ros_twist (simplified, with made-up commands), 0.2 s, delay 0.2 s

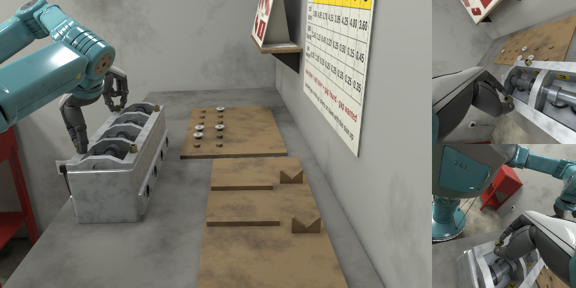R 496 -67 152, -1 0 -100, -49 87 1, 10, tips 15 29 124, 16 65 125, 7 43 74. L 536 218 151, -1 0 -100, -59 -80 0, 10, tips 15 -29 124, 15 -65 126, 6 -43 73. Base. Camera 702 -809 430, 9 92 -38, 99 -12 -4

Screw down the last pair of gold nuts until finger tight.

right_twist: {linear: {x: 0.003, y: 0.002, z: -0.001}, angular: {x: 0.01, y: 0.00, z: 1.48}}
right_gripper: {position: 0.003}
right_thumb: {thumb_x: 0.000, thumb_y: -0.007, thumb_z: 0.000}
right_index: {index_x: 0.000, index_y: -0.008, index_z: 0.000}
right_middle: {middle_x: 0.000, middle_y: 0.000, middle_z: 0.000}
left_twist: {linear: {x: -0.001, y: 0.000, z: 0.003}, angular: {x: 0.02, y: -0.02, z: 1.43}}
left_gripper: {position: 0.002}
left_thumb: {thumb_x: -0.002, thumb_y: -0.007, thumb_z: 0.000}
left_index: {index_x: 0.005, index_y: 0.005, index_z: 0.001}
left_middle: {middle_x: 0.000, middle_y: 0.000, middle_z: 0.000}
cmd_vel: {linear: {x: 0.000, y: 0.000}, angular: {z: 0.00}}
